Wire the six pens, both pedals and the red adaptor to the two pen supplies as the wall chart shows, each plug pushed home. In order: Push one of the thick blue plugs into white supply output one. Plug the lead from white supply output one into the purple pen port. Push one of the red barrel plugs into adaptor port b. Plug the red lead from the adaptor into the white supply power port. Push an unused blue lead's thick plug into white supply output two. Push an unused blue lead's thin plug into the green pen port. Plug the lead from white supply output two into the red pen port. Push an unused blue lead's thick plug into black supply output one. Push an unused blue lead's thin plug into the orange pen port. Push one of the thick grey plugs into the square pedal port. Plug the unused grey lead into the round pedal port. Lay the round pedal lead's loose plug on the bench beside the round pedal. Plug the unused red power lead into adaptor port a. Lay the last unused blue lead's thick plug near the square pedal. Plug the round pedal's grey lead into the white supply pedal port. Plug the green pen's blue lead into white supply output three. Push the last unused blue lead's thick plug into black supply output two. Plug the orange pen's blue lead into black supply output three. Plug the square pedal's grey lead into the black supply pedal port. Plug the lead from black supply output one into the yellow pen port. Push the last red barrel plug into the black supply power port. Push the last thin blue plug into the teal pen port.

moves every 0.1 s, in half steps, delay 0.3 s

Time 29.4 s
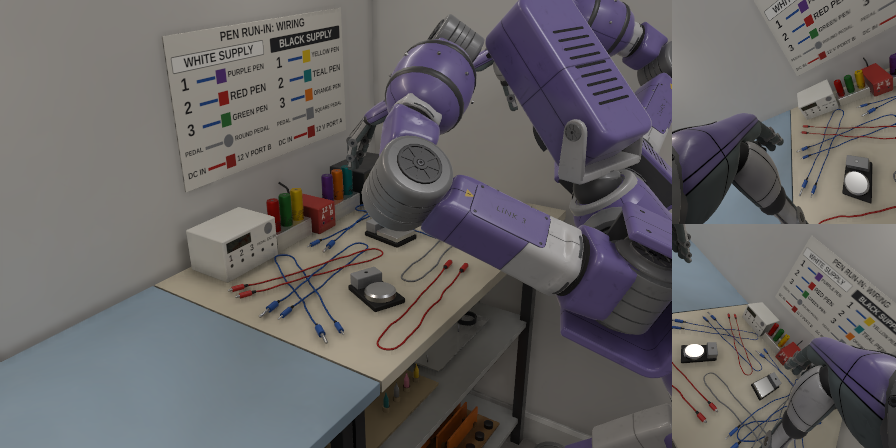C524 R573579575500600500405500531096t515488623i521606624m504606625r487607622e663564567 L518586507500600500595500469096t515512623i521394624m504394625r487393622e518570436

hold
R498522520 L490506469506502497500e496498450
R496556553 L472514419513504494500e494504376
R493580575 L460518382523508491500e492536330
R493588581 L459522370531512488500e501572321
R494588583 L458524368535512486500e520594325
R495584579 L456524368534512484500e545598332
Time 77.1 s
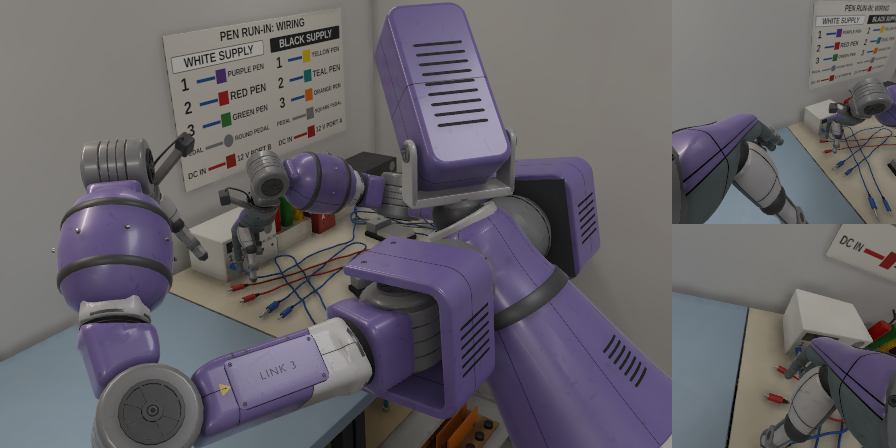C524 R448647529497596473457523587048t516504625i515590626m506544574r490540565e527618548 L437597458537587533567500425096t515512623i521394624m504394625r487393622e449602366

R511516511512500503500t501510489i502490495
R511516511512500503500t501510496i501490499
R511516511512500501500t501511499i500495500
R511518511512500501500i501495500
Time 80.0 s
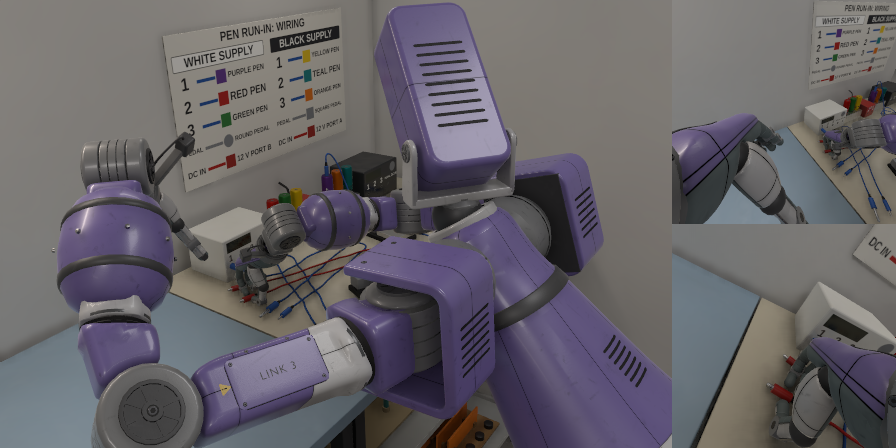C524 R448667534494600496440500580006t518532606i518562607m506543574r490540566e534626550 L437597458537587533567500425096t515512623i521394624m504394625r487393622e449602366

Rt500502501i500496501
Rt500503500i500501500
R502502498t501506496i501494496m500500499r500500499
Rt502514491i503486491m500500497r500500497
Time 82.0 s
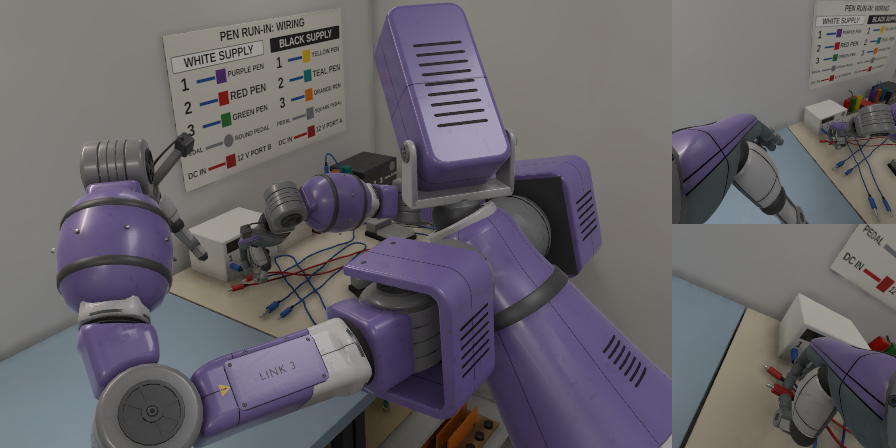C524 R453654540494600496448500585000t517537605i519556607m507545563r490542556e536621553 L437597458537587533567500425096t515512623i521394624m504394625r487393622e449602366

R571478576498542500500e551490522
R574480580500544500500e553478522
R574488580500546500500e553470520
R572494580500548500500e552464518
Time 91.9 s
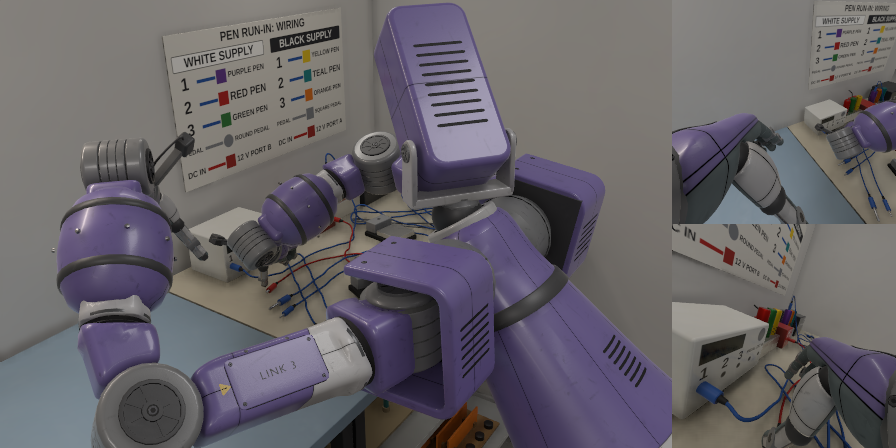C524 R459654551489589543547466582049t514503624i515590625m507543574r490540566e516595538 L437597458537587533567500425096t515512623i521394624m504394625r487393622e449602366

R500484500i500498496
R502472502500498500500t501504495i500492487
R509470505498490500500t501509489i501489483
R513484509494480499500t500511483i501490487e535466524
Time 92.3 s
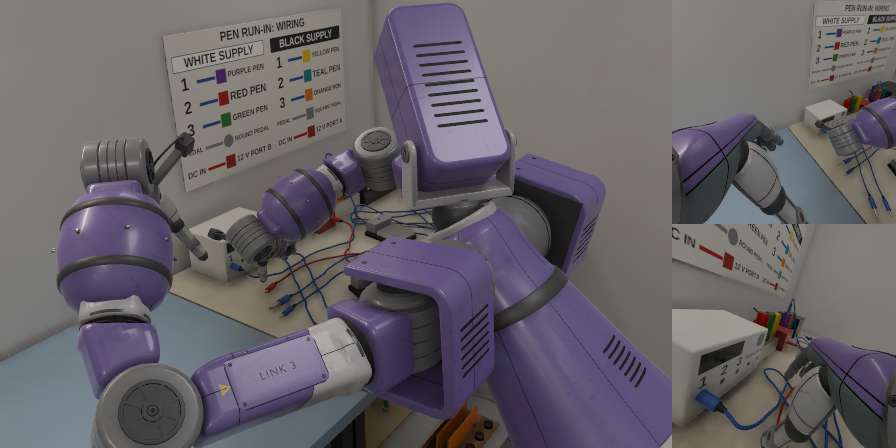C524 R459653551489589543547466582048t515503625i515590625m507543574r490540566e516594538 L437597458537587533567500425096t515512623i521394624m504394625r487393622e449602366

R511492511490466499500t500509486i501490494e544462531
R507502507488454497500t501510492i502490499
R505504505487448495500t501510497i501495500
R505506505487448493500t501510499i500495500
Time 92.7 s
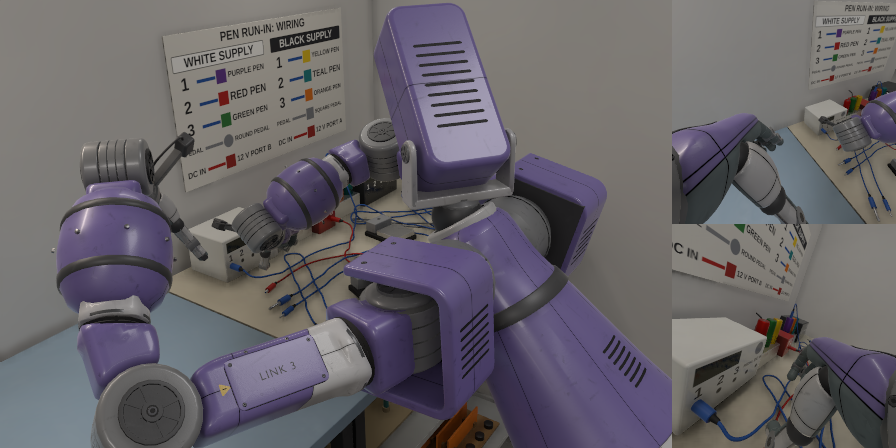C524 R461648552485591540538468587031t516514611i516576608m507543574r490540566e522587542 L437597459537587533567500425096t515512623i521394624m504394625r487393622e449602366

R503504506487448491500t500500499i500498499e565486537
R502504504489448491500t500504498i501491496m500500498r500501498
R502502504491448491500t500498500i500498500m499500500r500501500
R500502504491448491500t501502501r500500501e562498527
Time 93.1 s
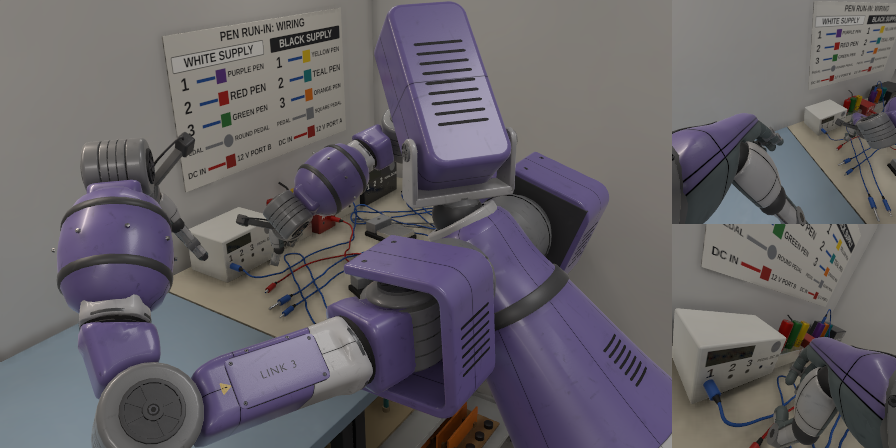C524 R461649553477594524503476597015t517526606i517568608m507543574r490540566e535584551 L437597459537587533567500425096t515512623i521394624m504394625r487393622e450601366

R501504506491448491500t501500500i500500501m500500501
R500504504491448489500t501509498i502492497m500500498r500500498e552498518
R498504504493448489500t500501500i500501500m500500501r500499500
R498504504495446489500t500501501r500500501
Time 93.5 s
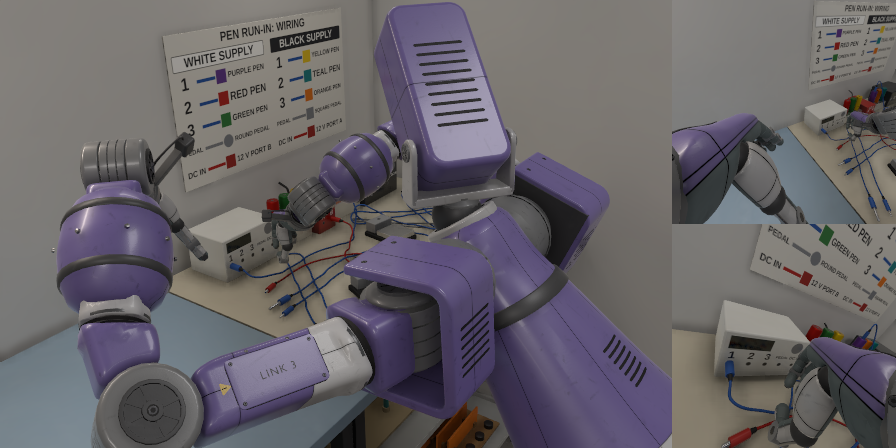C524 R462650553478597509465483592013t517526606i518565607m506543574r490540566e548584557 L437597458537587533567500425096t515512623i521394624m504394625r487393622e449602366

R500508504496448486500r500500501
R498506502498448486500
R498508502498450486500
R498512502499454488500
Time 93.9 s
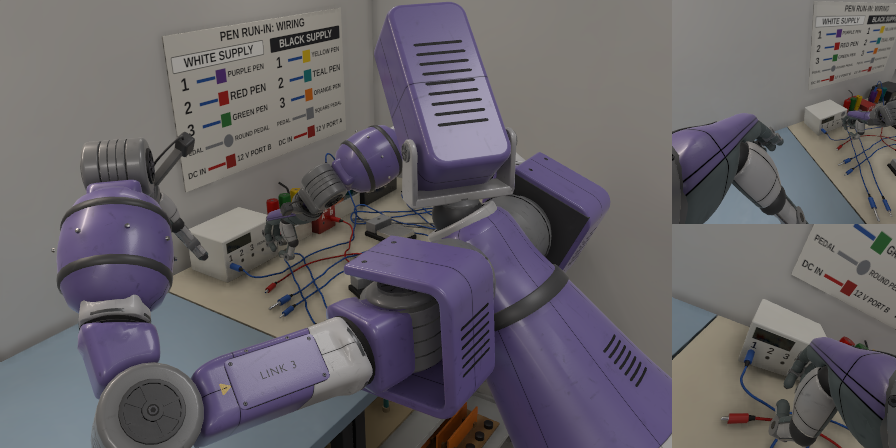C524 R462651553485599497432492573010t518529606i518565607m506543574r490540566e556584559 L437597458537587533567500425096t515512623i521394624m504394625r487393622e449601366

R500522498499470494500
R499530494500488498500
R500522496
R500510498
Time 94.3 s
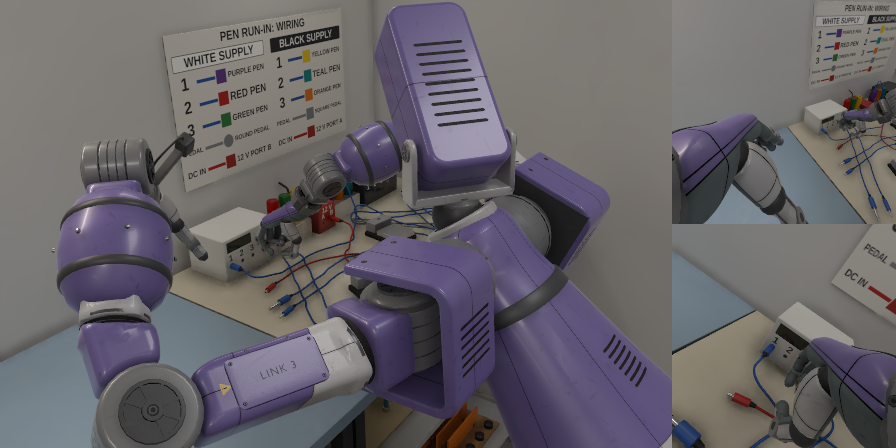C524 R462653553496600493411499546011t518529606i518566607m506543575r490540566e557586560 L437597458537587533567500425096t515512623i521394624m504394625r487393622e449601366

R500502500
hold
R498502498
R492514481500506500500
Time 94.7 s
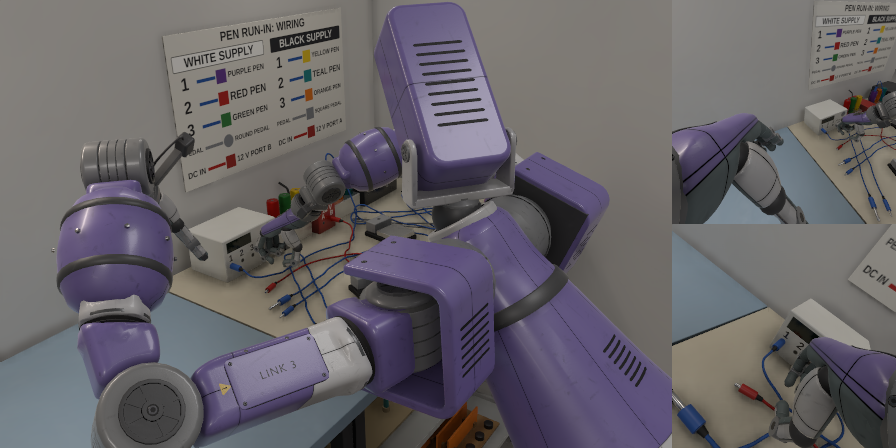C524 R462657553496600493410500544011t518529606i518566607m506543575r490540566e557587560 L437597458537587533567500425096t515512623i521394624m504394625r487393622e449601366

R486526463500510500500
R483532462500510500500
R489532475502508500500
R494528487e477510495
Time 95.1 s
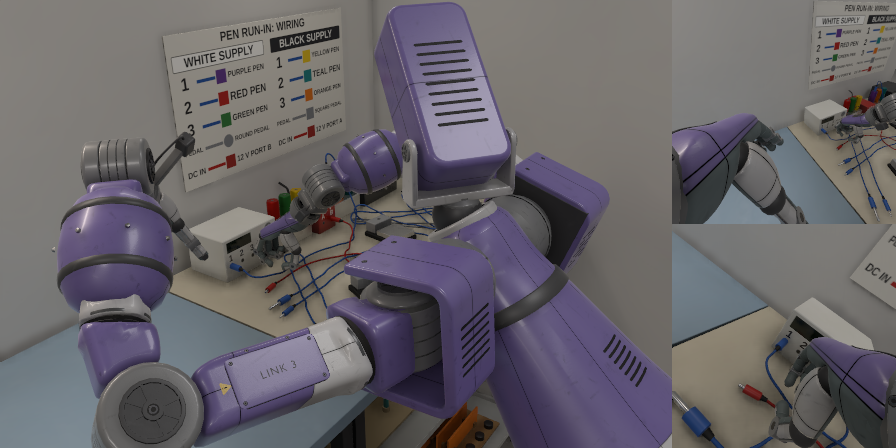C524 R460660549496600493412500547011t518529606i518566607m506543575r490540566e553588560 L438597459537587533567500425096t515512623i521394624m504394625r487393622e449601366

R497524492500502500500e488506497
R497518494
R500514498
R500510500i500499501
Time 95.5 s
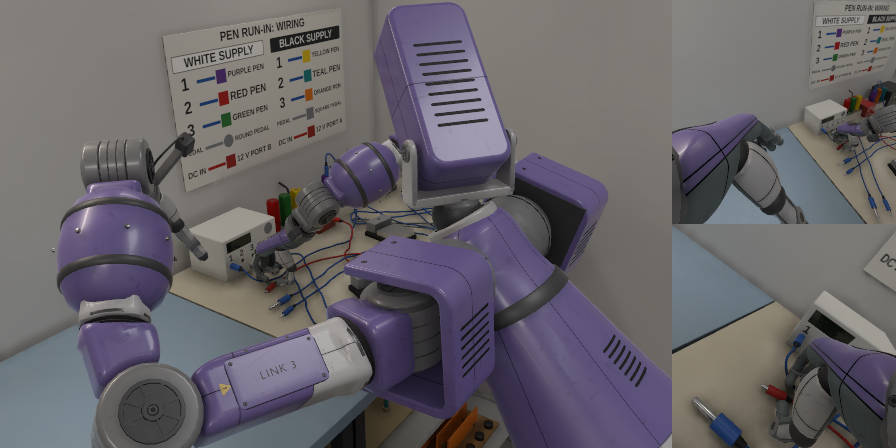C524 R459666545496600494414500551011t518529606i518566607m506543575r490540566e549591559 L437597459537587533567500425096t515512623i521394624m504394625r487393622e449602366

hold
hold
hold
Rt500505500i500495500
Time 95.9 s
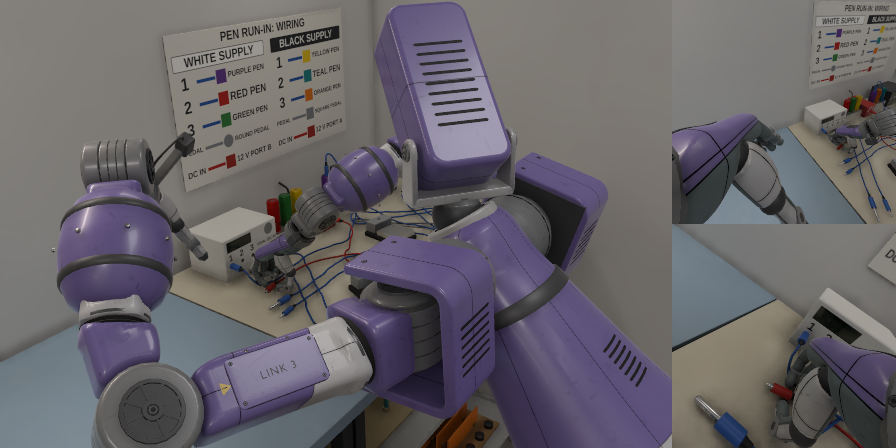C524 R458667545496600494414499551011t518529606i518566608m506543575r490540566e548592559 L437597458537587533567500425096t515512623i521394624m504394625r487393622e450601366

hold
R502504500i501495500
Ri500500499
Rt500501500
Rt500501500
R502502500t500502500
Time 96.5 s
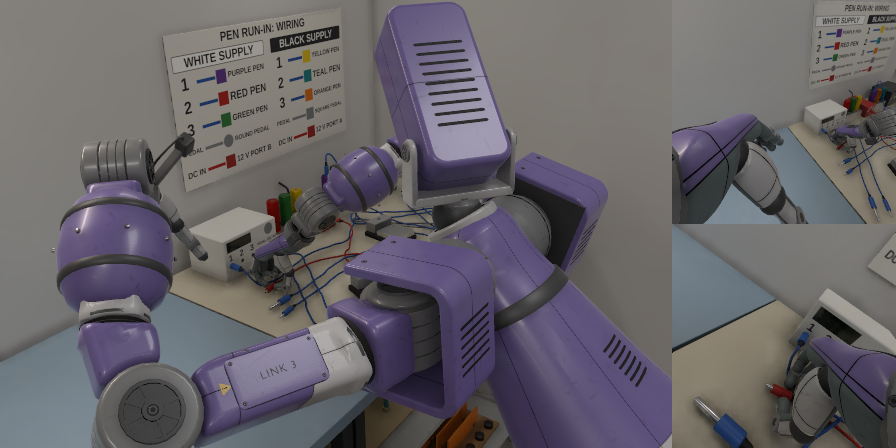C524 R458667545495600494414499551005t518533606i518564608m506543574r490540566e548591559 L437597458537587533567500425096t515512623i521394624m504394625r487393622e450601366

Rt500502500i500500501
Rt500502500
hold
hold
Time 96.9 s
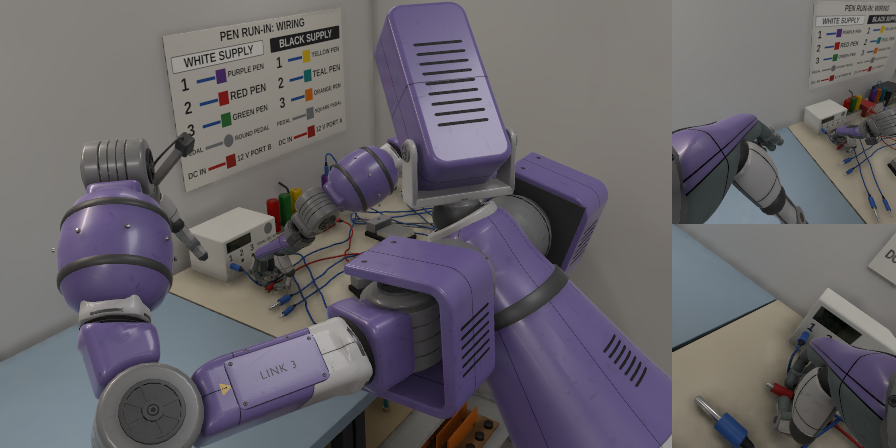C524 R458667545496600494414499551004t518535606i518565608m506543575r490540566e548591559 L437597458537587533567500425096t515512623i521394624m504394625r487393622e450601366

Rt500501500
hold
Rt500498499i500497499
Rt501505496i502491496m500500497r500500498
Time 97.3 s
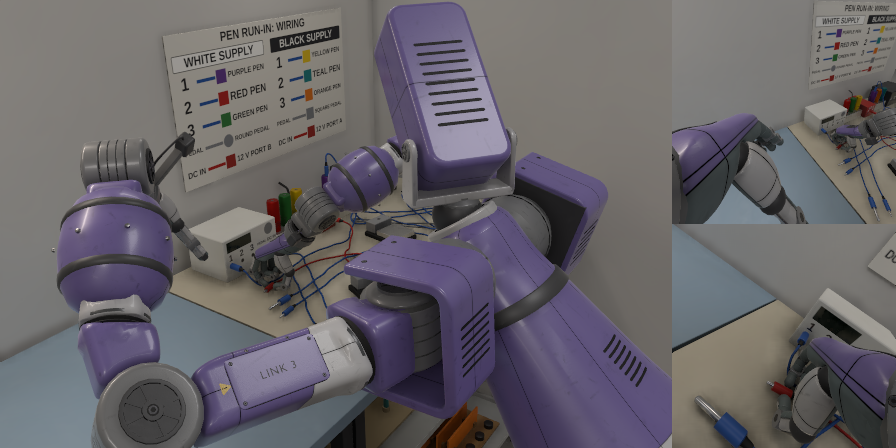C524 R458667545496600494414499551003t518536607i518566608m506543575r490540566e548591559 L437597458537587533567500425096t515512623i521394624m504394625r487393622e450601366

Rt500501500i501495500m500501500r501500500
Ri500496501r500500501
Rt500499500i500498499m500500501r500500501
Rt500501499i500496498m500500498r500500499
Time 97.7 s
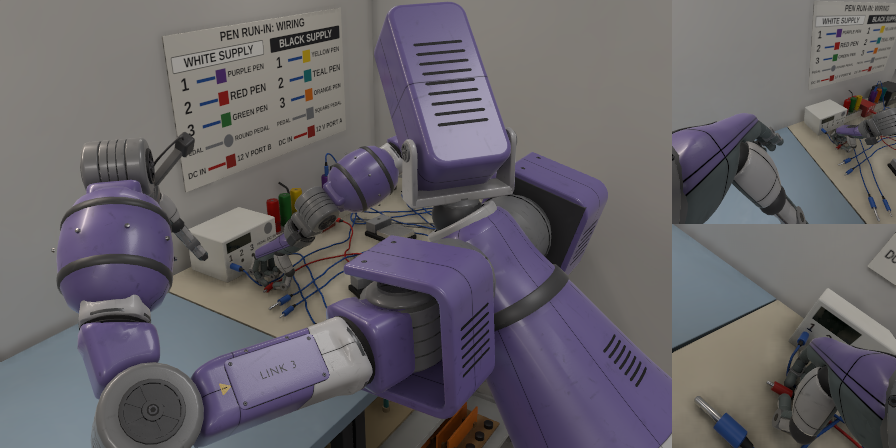C524 R458667545496600494414499551000t518538605i519562607m506543573r490540565e548591559 L437597458537587533567500425096t515512623i521394624m504394625r487393622e450601366

Rt500502498i501495498m500500497r500500497
Rt500503498m500500497
Rt500503498i501495498m500500498r500500497
Rt501504499i501494498m500500498r500501498
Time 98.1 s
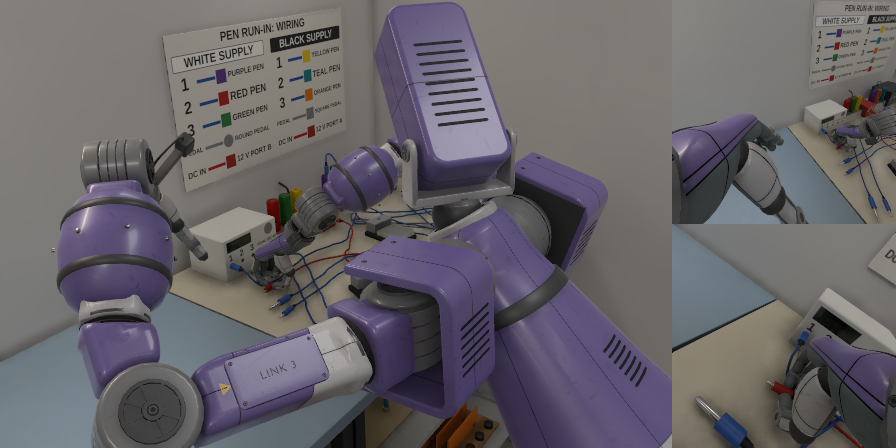C524 R458667545496600494414499551000t518538605i518561607m506544572r490540565e548591559 L437597458537587533567500425096t515512623i521394624m504394625r487393622e450601366

Rt501505498i501494497
Ri501493497
Rt500506497m500500499r500500499
Ri501492497
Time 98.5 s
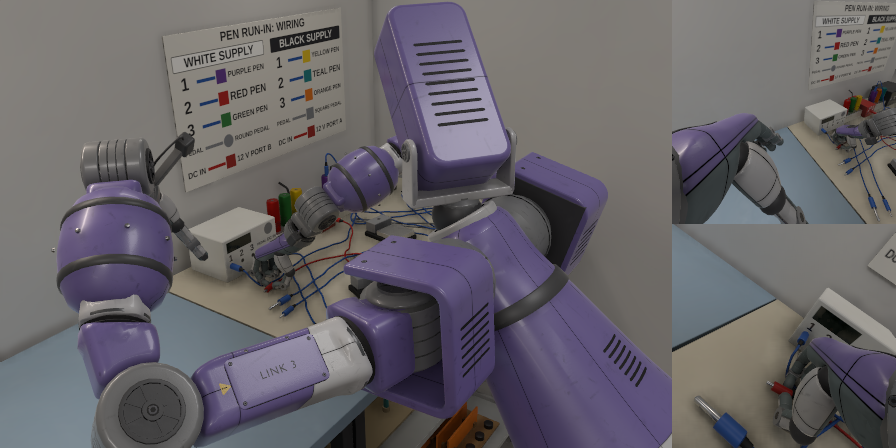C524 R458667545496600494414499551000t518538605i519560607m506544570r490541562e548591559 L437597458537587533567500425096t515512623i521394624m504394625r487393622e450601366

Rt501507496i502491496m500500499
Rt501508496m500500499r500500499
Ri502490495m500500499
Rt501509495m500500499
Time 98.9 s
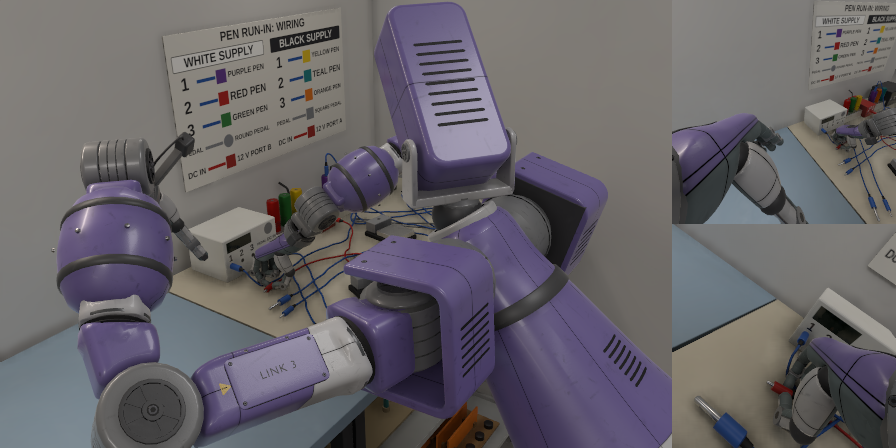C524 R458667545496600494414499551000t518538605i519560607m506544569r490541561e548591559 L437597458537587533567500425096t515512623i521394624m504394625r487393622e450601366

Rt501510494i501489494m500500499
R502496498
R502486498t501511494i501488494m500500499r500501499
R500470500t501512493i502487493
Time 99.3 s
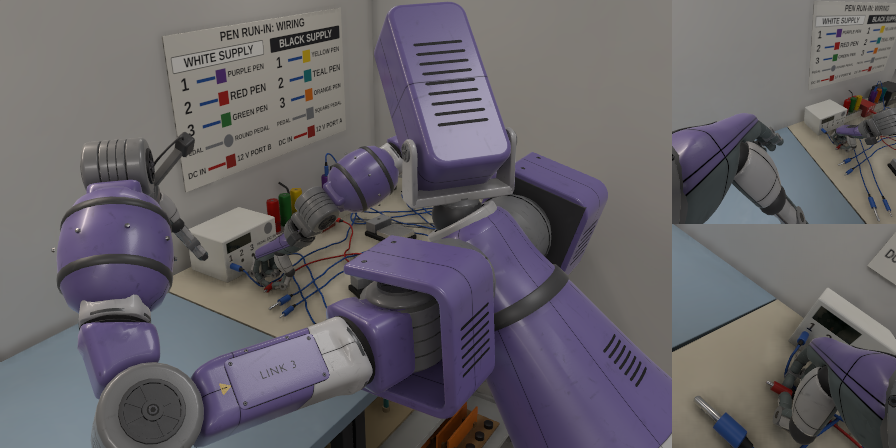C524 R458667545496600494414499551000t518539605i519560607m506544567r490541560e548591559 L437597458537587533567500425096t515512623i521394624m504394625r487393622e450601366

R500456500500504500500
R502450504500516498500t502513492i503486492m500500499r500500499
R507450509498532496500
R510454517497544494500t502515491i503485491e495464489
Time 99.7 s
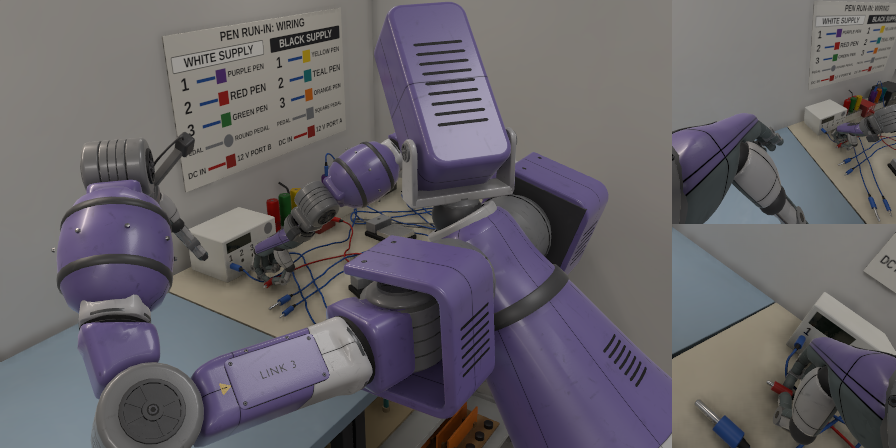C524 R458661545496600494414500552000t518539605i518559607m506544566r490542559e550589559 L437597459537587533567500425096t515512623i521394624m504394625r487393622e450601366

R514462520495548495500
R517468522495548495500
R517474522496548496500t502516490i503484490m500501499r500501499
R517480524498548496500
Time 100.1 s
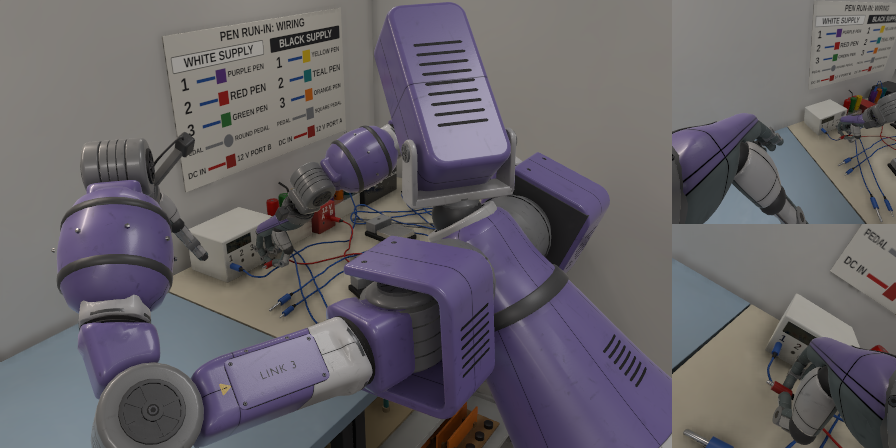C524 R461652548497600492432503573000t518539605i519559607m506544566r490542558e549583557 L437597458537587533567500425096t515512623i521394624m504394625r487393622e449602366

R519484526496548496500t502517489i503483489m500501498e491484491
R519492528496548496500e489488491
R521498528496548496500e489494493
R521504528496548496500t502518488i504481488r500500499e489498495
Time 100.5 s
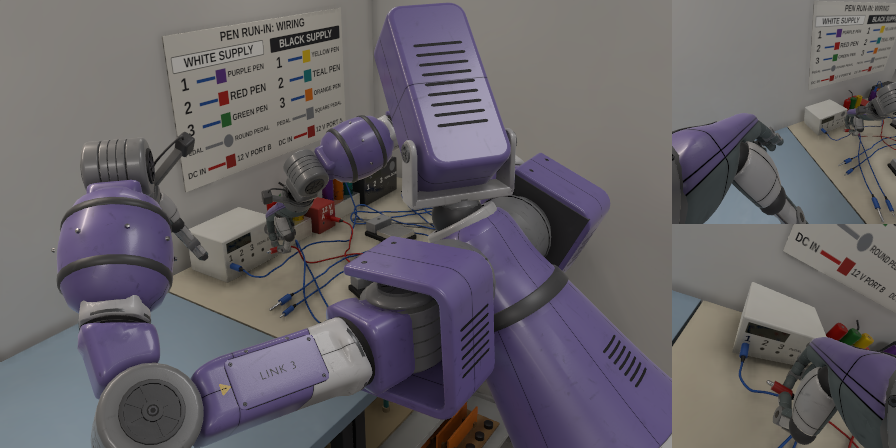C524 R464648553496599490461508592000t518539605i518559607m506545564r490543558e547580555 L437597458537587533567500425096t515512623i521394624m504394625r487393622e449602366

R519508526494546499500
R519514524494546499500
R517520524494548499500
R513524525494548499500
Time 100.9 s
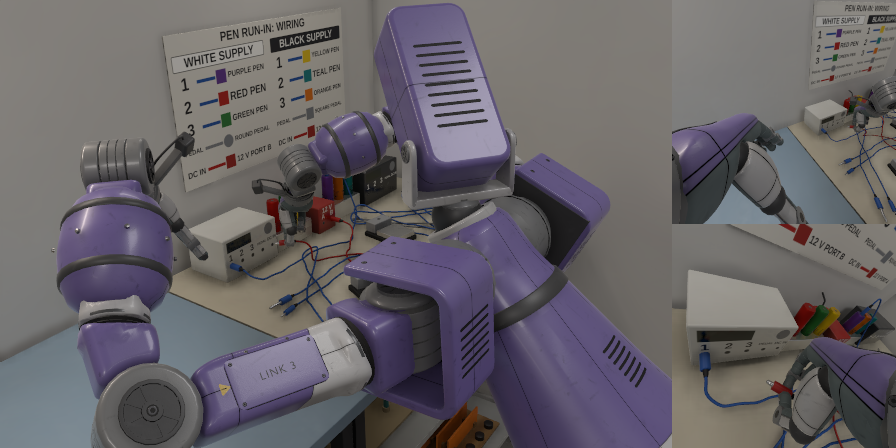C524 R468648558494599488494512599000t518539605i518559607m506545564r490543557e545580554 L437596458537587533567500425096t515512623i521394624m504394625r487393622e449602366

R511526525496548500500
R505526526496546500500
R499526528496546500500e473516491
R488528532494546503500
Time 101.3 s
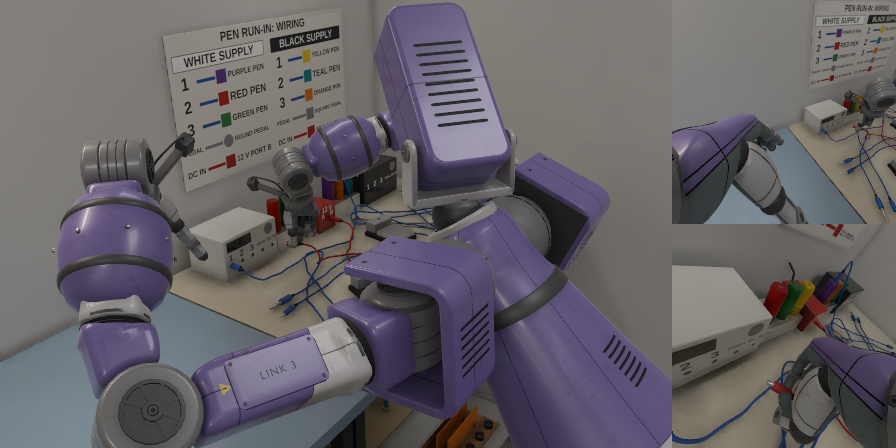C524 R471653563489598486529516594000t518539605i518559607m506545564r490543557e542583554 L437597458537587533567500425096t515512623i521394624m504394625r487393622e449602366

R473524531494544503500
R467518530496534502500
R467512526500516502500
R474508521
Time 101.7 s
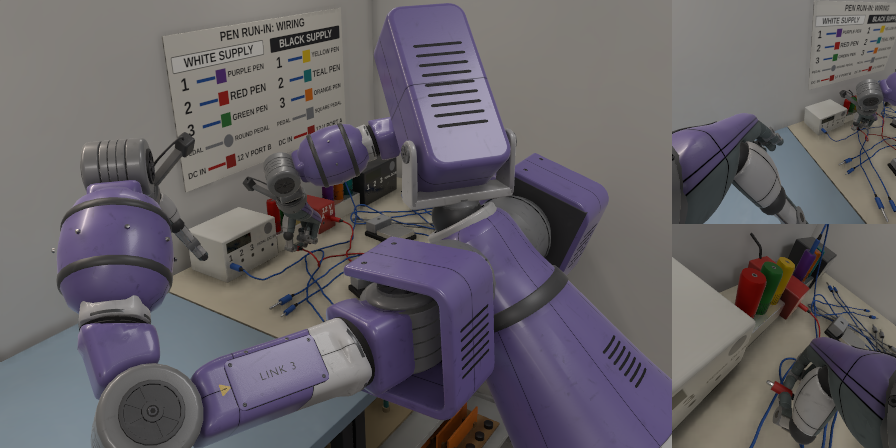C524 R469658570484598487558521579000t518539605i518559607m506545564r490543557e535589552 L437597458537587533567500425096t515512623i521394624m504394625r487393622e449602366

hold
R496500502
hold
hold
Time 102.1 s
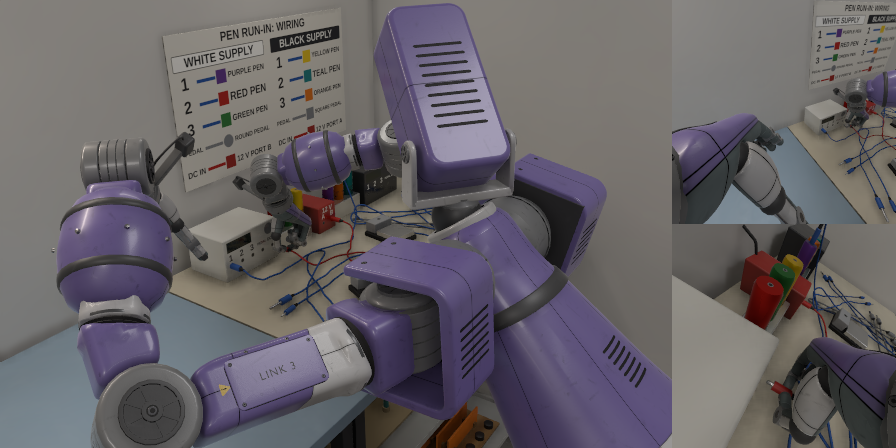C524 R463660574482598488563521574000t518539605i518559607m506545564r490543557e529593549 L437597458537587533567500425096t515512623i521394624m504394625r487393622e449602366

R498498502502498504500
R494498503505494505500
R493498505507492507500
R493498505507492507500
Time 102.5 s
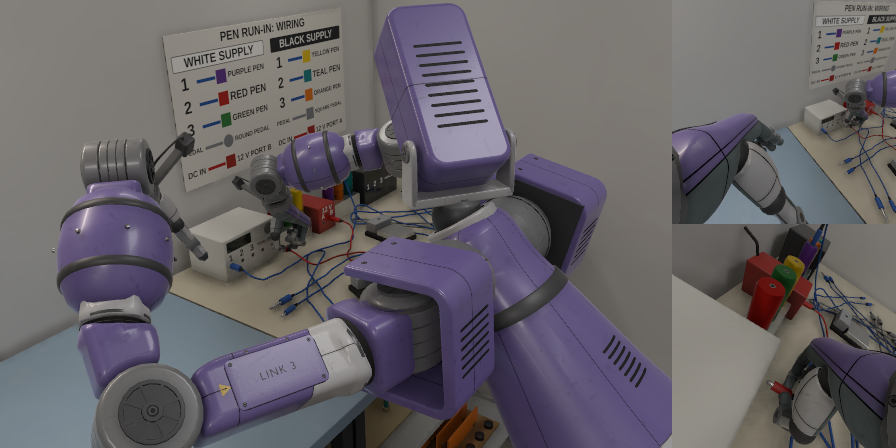C524 R463660574481598488563521575000t518539605i518559607m506545564r490543557e529592549 L437597458537587533567500425096t515512623i521394624m504394625r487393622e449602366

R493498505
R493500507
R491502507
R491500505
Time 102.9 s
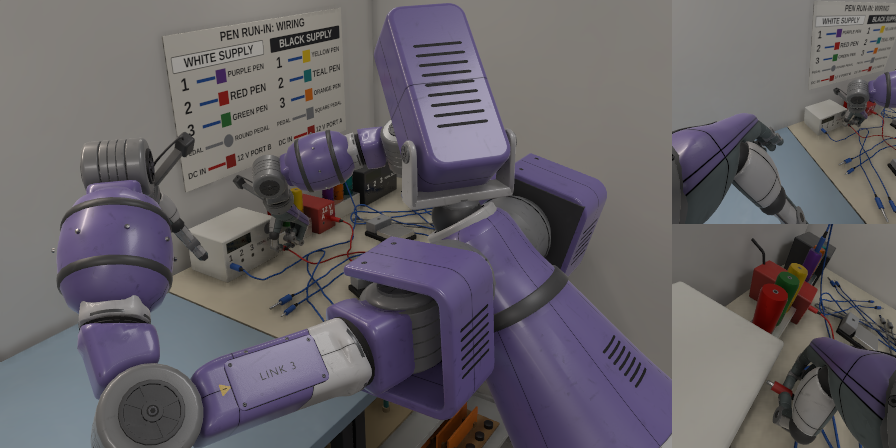C524 R461659575477597491558521579000t518539605i518559607m506545564r490543557e531592550 L437597458537587533567500425096t515512623i521394624m504394625r487393622e449602366

R495498505500500502500
hold
hold
R498500500
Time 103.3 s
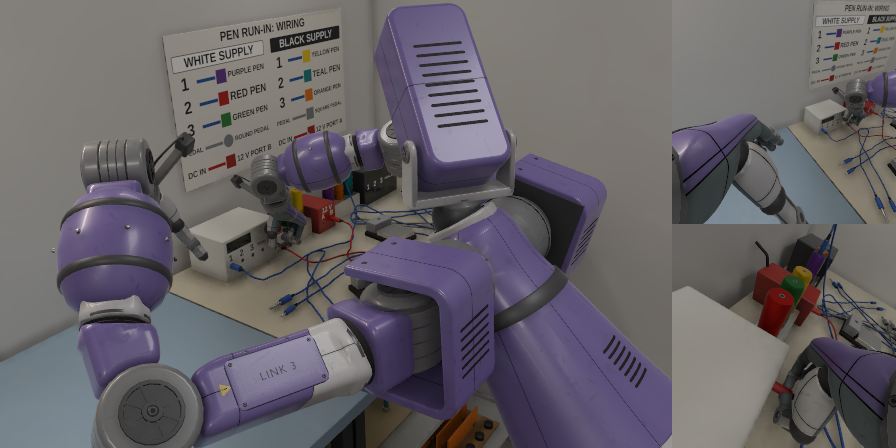C524 R460659576477597491558521579000t518539605i518559607m506545564r490543557e529592549 L438597458537587533567500425096t515512623i521394624m504394625r487393622e449602366

hold
R496500502
hold
R493500505
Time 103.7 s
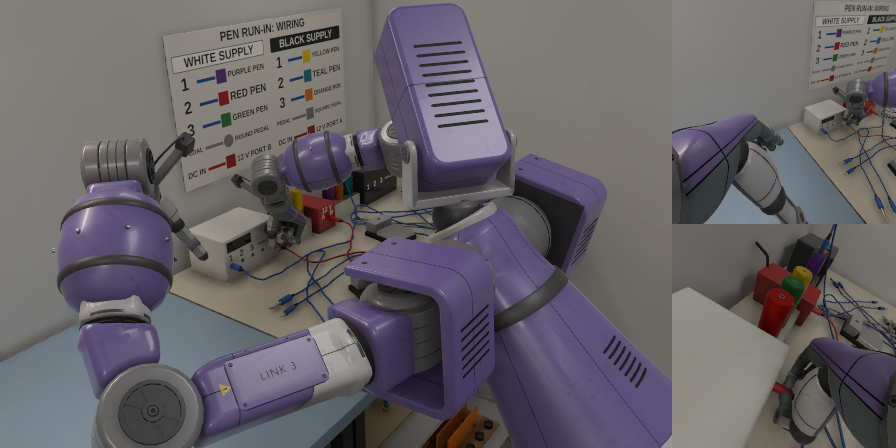C524 R460659576477597491558521579000t518539605i518559607m506545564r490543557e529592549 L438597458537587533567500425096t515512623i521394624m504394625r487393622e449602366

R491500507
R487498510
R485498510
R485500510
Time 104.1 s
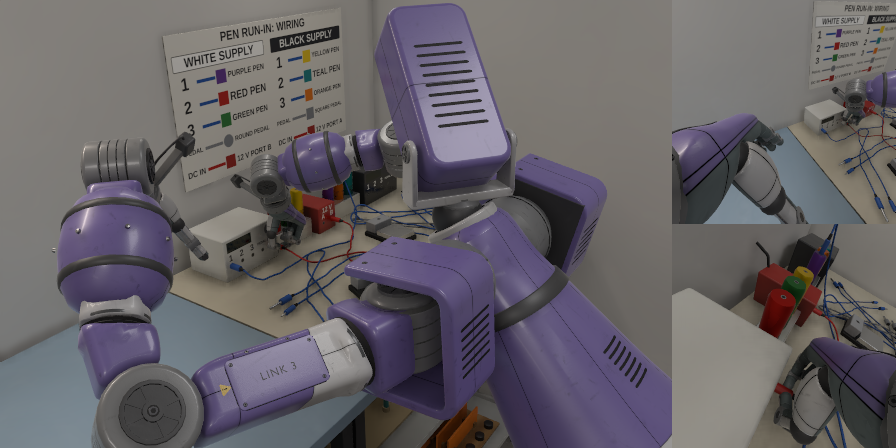C524 R459659577477597491558521579000t517539605i518559607m506545564r490543557e529593549 L438597458537587533567500425096t515512623i521394624m504394625r487393622e449602366

R487500510t504519487i504481487m500500499r499500499
hold
R489500507
R489500507
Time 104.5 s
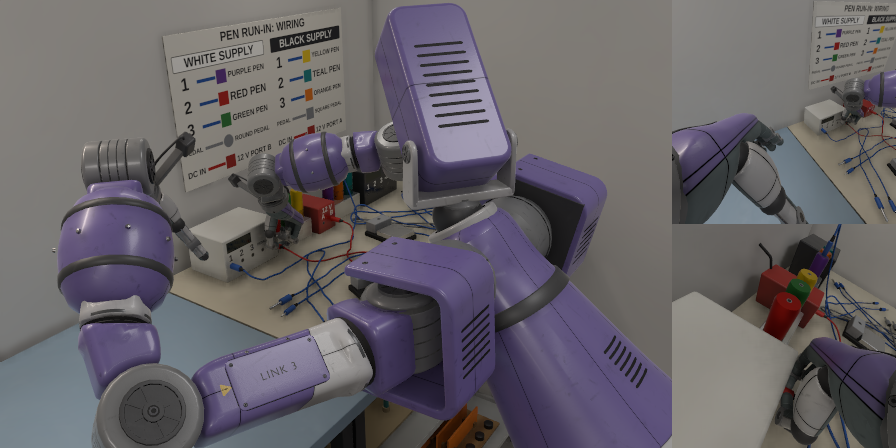C524 R458659578477597491558521578000t516539605i518559607m506545563r490543556e527594548 L438596458537587533567500425096t515512623i521394624m504394625r487393622e449602366

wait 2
R496500502t504514491i503485491
R502500500t502505497i501494497e502488502
Rt500499500i500501500e502490500
Rt499499500
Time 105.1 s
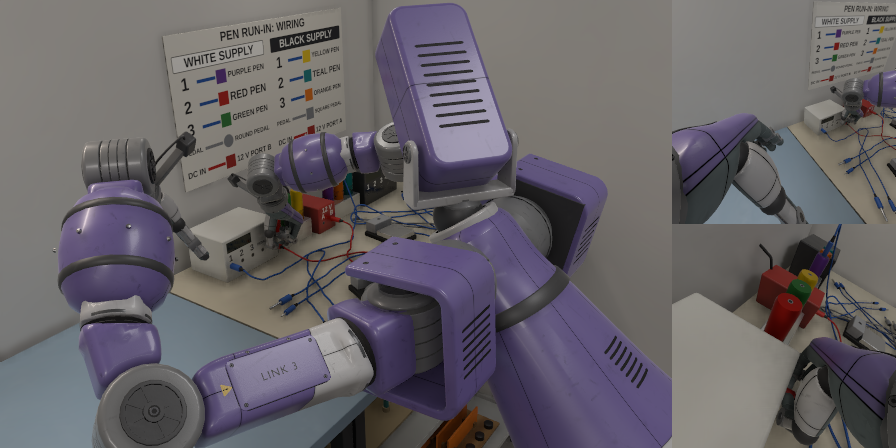C524 R458659578477597491558521578000t515540605i518559607m506545563r489543556e527594548 L438596458537587533567500425096t515512623i521394624m504394625r487393622e449602366

R500500500t499498500i500502500
R500496500t500498500i500502500
R502486502t500493502i499505500m500499502r500499502
R504474502500498498500t501491501i499506500m500499505r500499505
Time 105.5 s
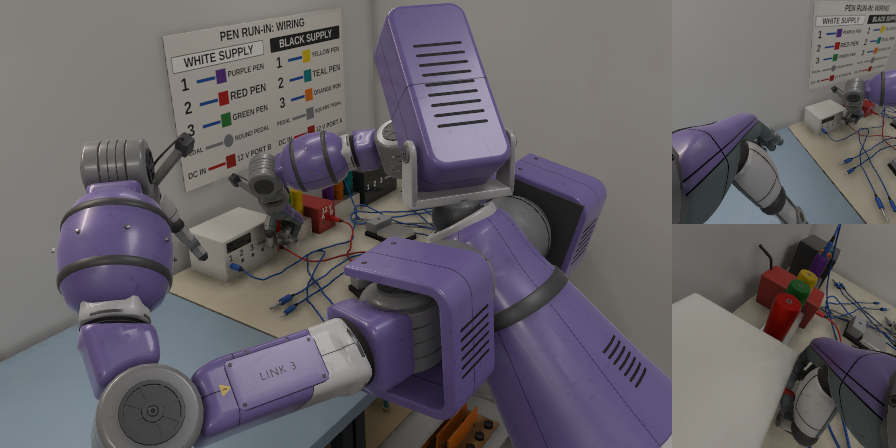C524 R458659578477597491558521579000t515537605i518561608m506545563r489543556e527592548 L437597458537587533567500425096t515512623i521394624m504394625r487393622e449602366

R517460494500490498500t502493501i499504500m500500506r501497506
R532452482502480498500t502496500m500500506r501498506
R539452473504464496500m500500506r500499505
R536460466505450495500m500499505r500500504
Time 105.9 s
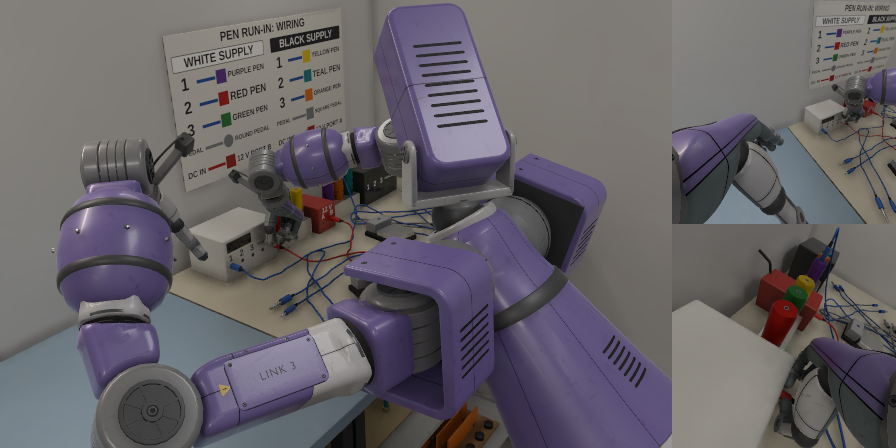C524 R459655578478597491557521580010t515530606i517566608m506544566r489542559e530590549 L437597458537587533567500425096t515512623i521394624m504394625r487393622e449602366

R527470459505446495500e554464516
R521478453505444495500
R514488450507444495500m500500501
R510498448507444495500
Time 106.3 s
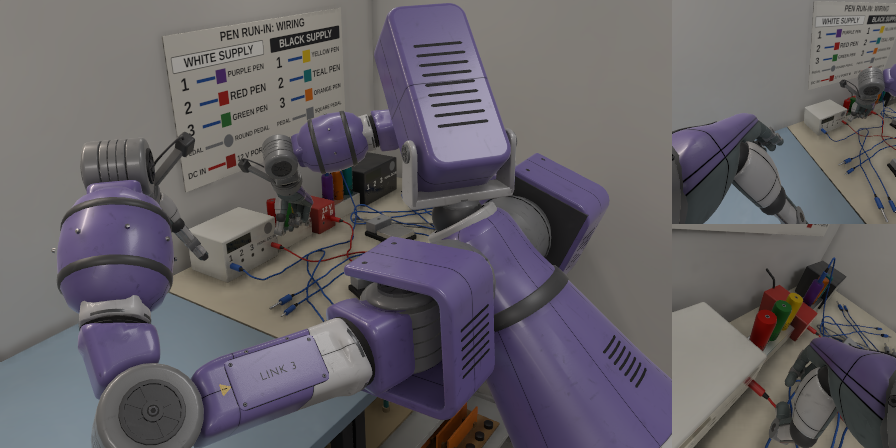C524 R467646572483598489533517593013t517528606i517567608m506544573r490540565e543581554 L437597458537587533567500425096t515512623i521394624m504394625r487393622e449602366

R508504449508444497500e532508514
R506508447506444497500e532516516
R506512449506444499500e528514513
R506516447508444501500e527510511
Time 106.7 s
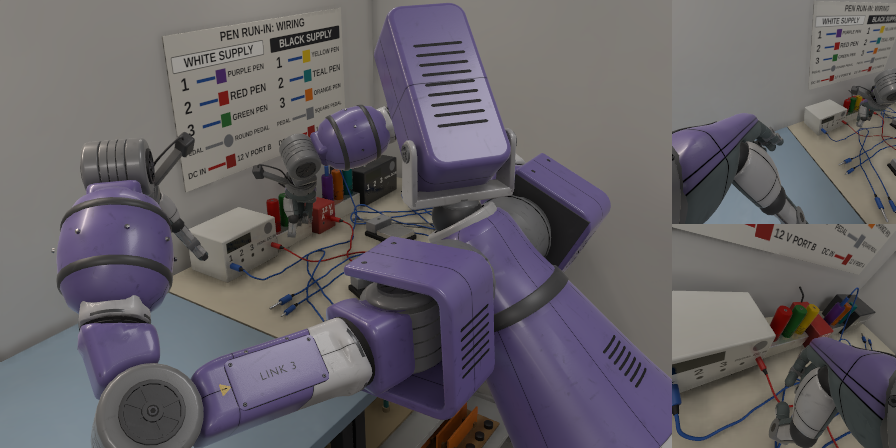C524 R470644561491599489493510599013t517528606i517567608m506543574r490540566e550580556 L437597458537587533567500425096t515512623i521394624m504394625r487393622e449602366

R506520447508444501500e525508509
R506526445506444501500e521514510
R506534445506448503500e515518508
R506538445504456504500e509516507
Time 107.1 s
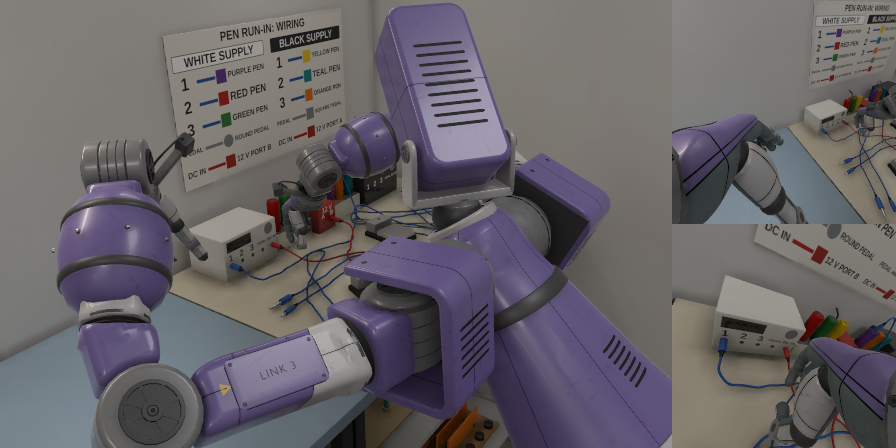C524 R471647550495600492455505589013t517528606i517567608m506543574r490540566e555582559 L437597458537587533567500425096t515512623i521394624m504394625r487393622e449602366

R503538455502474502500
R498532468
R498522482
hold
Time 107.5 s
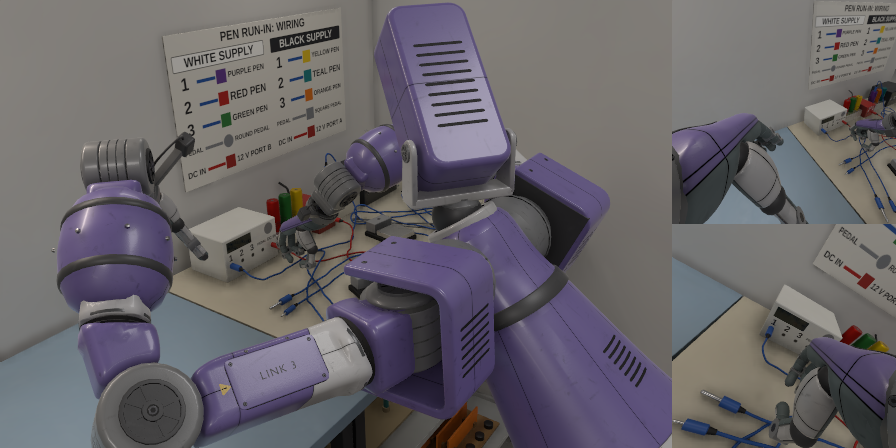C524 R473654539496600495427500569013t517528606i517567608m506543574r490540566e557585560 L437597459537587533567500425096t515512623i521394624m504394625r487393622e449601366

hold
hold
R486514487500494500500
R475530477500488500500
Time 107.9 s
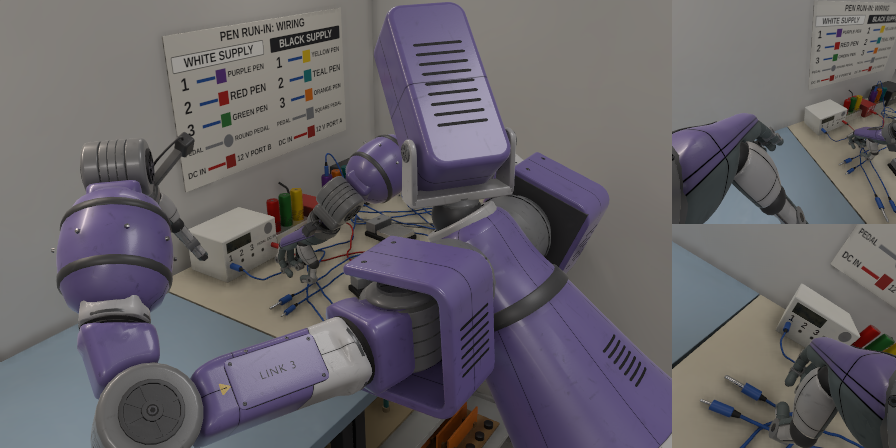C524 R472657536496600495426500568013t517528606i517567608m506543574r490540566e555586560 L437597458537587533567500425096t515512623i521394624m504394625r487393622e449601366

R477536477500488500500
R484532484500490500500
R491526491
R495522495
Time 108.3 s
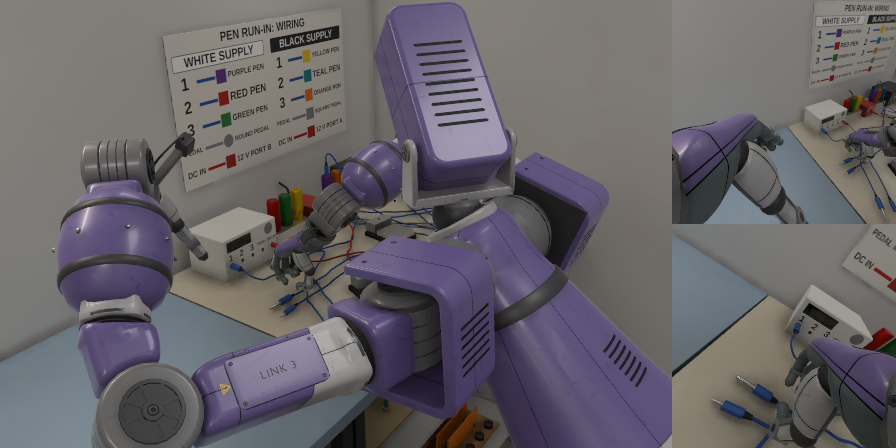C524 R469662533496600495422500563013t517528606i517567608m506543574r490540566e551589559 L437597458537587533567500425096t515512623i521394624m504394625r487393622e449601366

R498518498
R500514500e496504500
Rt501500500e496498498
hold
